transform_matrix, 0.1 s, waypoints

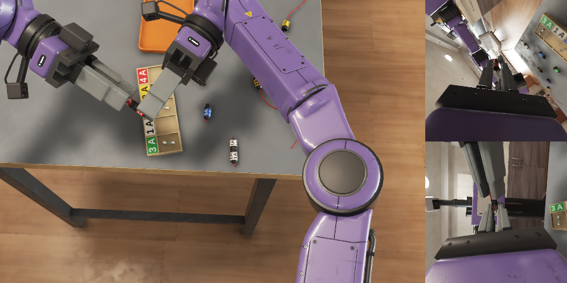R 498 -109 153, -77 63 -12, 27 15 -95, 11. L 519 -72 165, -59 -75 -29, 68 -27 -68, 19. Camera 200 -170 769, 36 -4 -93, -11 -99 0
right matrix: 0.581 0.272 -0.767 0.498 0.761 0.152 0.631 -0.109 0.288 -0.950 -0.119 0.153; gripper: 0.011
left matrix: -0.437 0.679 -0.590 0.519 0.600 -0.269 -0.753 -0.072 -0.670 -0.684 -0.290 0.165; gripper: 0.019

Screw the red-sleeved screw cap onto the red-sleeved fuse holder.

right matrix: 0.581 0.272 -0.767 0.499 0.761 0.152 0.631 -0.109 0.289 -0.950 -0.119 0.153; gripper: 0.000
left matrix: -0.699 0.406 -0.588 0.518 0.655 0.034 -0.755 -0.072 -0.287 -0.913 -0.290 0.165
